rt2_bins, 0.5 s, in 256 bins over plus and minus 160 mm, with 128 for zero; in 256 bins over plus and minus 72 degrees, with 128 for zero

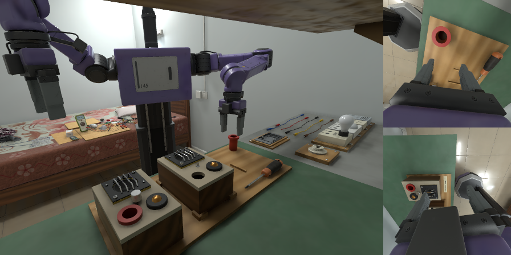R 542 -307 1096, 0 0 -100, -87 -50 0, 94. L 400 233 923, 1 0 -100, 89 46 1, 62. Camera 1036 -143 1184, -90 30 -32, 32 95 -4

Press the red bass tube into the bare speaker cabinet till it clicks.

0 128 128 128 128 128 128 0 104 149 115 128 128 131 86
